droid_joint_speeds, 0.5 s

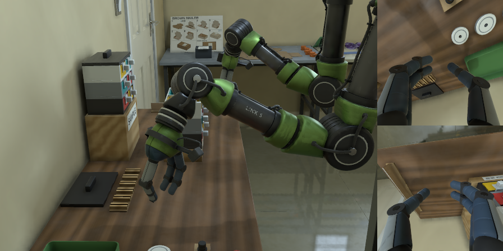R joints 26 -6 130 -30 -93 -120, 407 -425 136, 25 0 -97, 2 100 1, 40, tips 0 -29 145, 12 28 147, -12 28 146. L joints 4 8 112 -27 -87 -131, 554 289 118, 13 -7 -99, 56 83 1, 29, tips 0 23 145, 12 -23 146, -12 -23 147. Torso joints 586. Base. Camera 445 1036 542, 6 -94 -35, -100 -5 -3

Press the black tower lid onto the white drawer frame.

[0.00, 0.00, 0.00, 0.00, 0.00, 0.00, 0.68, 0.000, 0.000, 0.000, 0.000, 0.000, 0.000, 0.000, 0.000, 0.000, -0.26, 0.38, -0.60, 0.17, 0.32, -0.35, 0.77, 0.000, 0.000, 0.000, 0.000, 0.000, 0.000, 0.000, 0.000, 0.000, 0.000, 0.000, 0.000, 0.000]
